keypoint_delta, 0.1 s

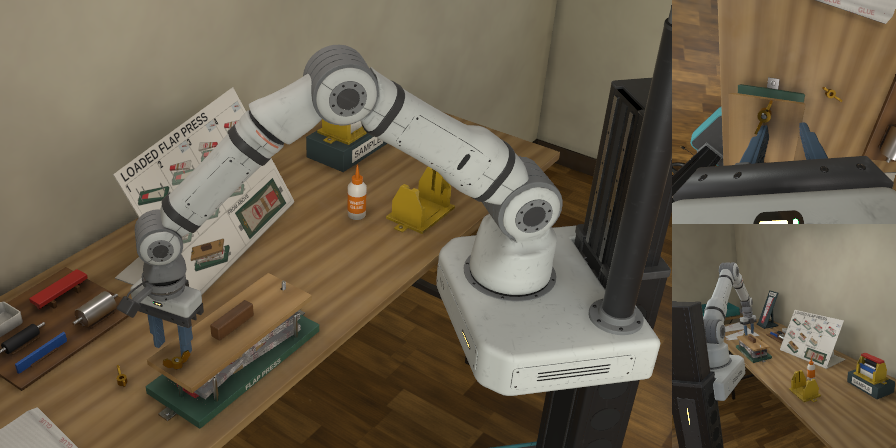R -277 1034 1141, 0 100 0, -91 -1 43, 44. Base. Camera 1943, 0 57 82, 100 0 0

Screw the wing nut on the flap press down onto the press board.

R505500465509500507494501493 B500500500
